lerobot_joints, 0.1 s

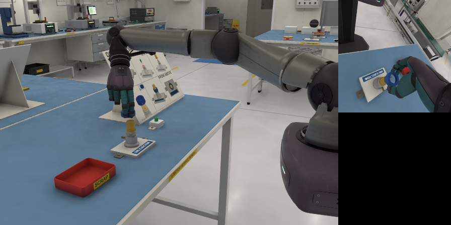R joints 46 82 84 42 -46 108 -111, 592 -181 124, 0 0 -100, -39 92 0, 37, tips 15 20 124, 24 72 125, 6 72 125, -10 43 55, -22 42 51. Torso joints 651. Base. Camera 232 711 444, 24 -92 -32, -97 -25 -1
{"j1.pos": 46.2, "j2.pos": 81.6, "j3.pos": 84.2, "j4.pos": 41.6, "j5.pos": -45.9, "j6.pos": 108.2, "j7.pos": -111.2, "grip.pos": 38, "thumb_x.pos": 15.0, "thumb_y.pos": 20.4, "thumb_z.pos": 124.1, "index_x.pos": 24.5, "index_y.pos": 72.1, "index_z.pos": 125.3, "middle_x.pos": 6.5, "middle_y.pos": 72.3, "middle_z.pos": 125.1, "ring_x.pos": -9.7, "ring_y.pos": 42.9, "ring_z.pos": 55.4, "little_x.pos": -21.9, "little_y.pos": 42.2, "little_z.pos": 50.7, "t1.pos": 651.4, "forward.pos": 0.0, "left.pos": 0.0, "turn_left.pos": 0.0}

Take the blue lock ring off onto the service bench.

{"j1.pos": 52.4, "j2.pos": 80.4, "j3.pos": 83.9, "j4.pos": 50.9, "j5.pos": -41.7, "j6.pos": 87.9, "j7.pos": -84.8, "grip.pos": 23, "thumb_x.pos": 17.1, "thumb_y.pos": 40.6, "thumb_z.pos": 119.1, "index_x.pos": 22.7, "index_y.pos": 60.6, "index_z.pos": 122.6, "middle_x.pos": 6.3, "middle_y.pos": 61.9, "middle_z.pos": 122.3, "ring_x.pos": -9.8, "ring_y.pos": 43.2, "ring_z.pos": 55.1, "little_x.pos": -21.4, "little_y.pos": 41.8, "little_z.pos": 51.1, "t1.pos": 651.4, "forward.pos": 0.1, "left.pos": 0.0, "turn_left.pos": 0.0}
